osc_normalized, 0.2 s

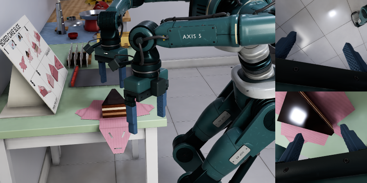R 431 85 93, 0 1 -100, 78 -62 -1, 77. L 318 460 136, 0 0 -100, -65 -76 0, 98. Base. Camera 321 1264 555, 2 -92 -39, -100 -1 -4

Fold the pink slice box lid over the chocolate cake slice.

[0.011, -0.104, 0.015, 0.003, -0.004, -0.623, -0.37, 0.121, -0.118, -0.144, 0.003, -0.007, -0.308, -0.73, 0.000, 0.000, 0.000]
